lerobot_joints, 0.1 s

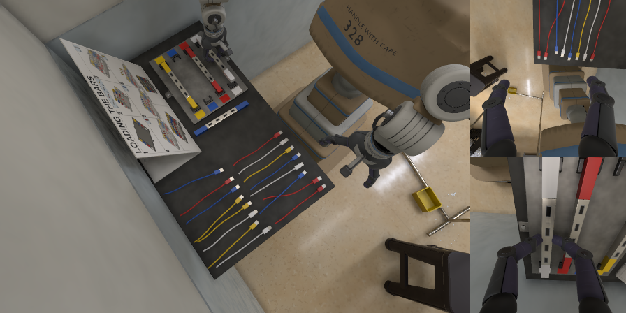R joints 113 55 -122 115 -76 2 153, 342 -392 56, -1 -8 -100, 100 -9 0, 11, tips 0 -15 146, 0 12 146. L joints 139 17 -116 102 -70 41 -98, 373 167 250, 0 0 -100, 0 -100 0, 126, tips 0 75 146, 0 -74 147. Torso joints 437. Base. Camera 675 87 860, -17 -18 -97, -75 66 0
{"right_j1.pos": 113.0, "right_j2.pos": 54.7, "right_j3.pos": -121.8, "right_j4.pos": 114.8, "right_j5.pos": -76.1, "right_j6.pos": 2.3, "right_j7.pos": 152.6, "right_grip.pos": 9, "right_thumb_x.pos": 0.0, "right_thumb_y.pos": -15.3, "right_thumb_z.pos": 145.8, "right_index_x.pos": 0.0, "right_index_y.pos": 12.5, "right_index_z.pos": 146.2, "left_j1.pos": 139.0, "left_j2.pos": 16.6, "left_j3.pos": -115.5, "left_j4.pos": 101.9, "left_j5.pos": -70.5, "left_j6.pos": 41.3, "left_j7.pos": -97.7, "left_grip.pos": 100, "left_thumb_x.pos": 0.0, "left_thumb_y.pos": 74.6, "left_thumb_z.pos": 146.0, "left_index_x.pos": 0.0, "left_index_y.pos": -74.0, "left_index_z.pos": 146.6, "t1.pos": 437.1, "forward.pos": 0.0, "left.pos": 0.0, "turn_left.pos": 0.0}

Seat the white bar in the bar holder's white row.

{"right_j1.pos": 111.8, "right_j2.pos": 54.2, "right_j3.pos": -123.7, "right_j4.pos": 114.2, "right_j5.pos": -74.0, "right_j6.pos": 0.6, "right_j7.pos": 153.2, "right_grip.pos": 0, "right_thumb_x.pos": 0.0, "right_thumb_y.pos": 11.5, "right_thumb_z.pos": 131.7, "right_index_x.pos": 0.0, "right_index_y.pos": -22.7, "right_index_z.pos": 124.1, "left_j1.pos": 139.0, "left_j2.pos": 16.7, "left_j3.pos": -115.6, "left_j4.pos": 102.0, "left_j5.pos": -70.5, "left_j6.pos": 41.2, "left_j7.pos": -97.6, "left_grip.pos": 100, "left_thumb_x.pos": 0.0, "left_thumb_y.pos": 74.6, "left_thumb_z.pos": 146.0, "left_index_x.pos": 0.0, "left_index_y.pos": -74.0, "left_index_z.pos": 146.6, "t1.pos": 437.6, "forward.pos": 0.0, "left.pos": 0.0, "turn_left.pos": 0.0}
